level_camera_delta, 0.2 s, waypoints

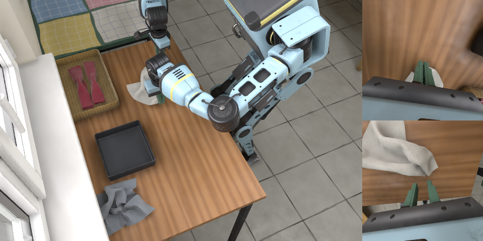R -87 1059 1063, 1 100 0, -49 0 87, 24. L -78 1109 858, 1 100 0, -92 1 -39, 2. Base. Camera 1148, 0 83 56, 100 0 0

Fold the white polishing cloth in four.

R467498489499465500500 L500500500500500500502 B500500500
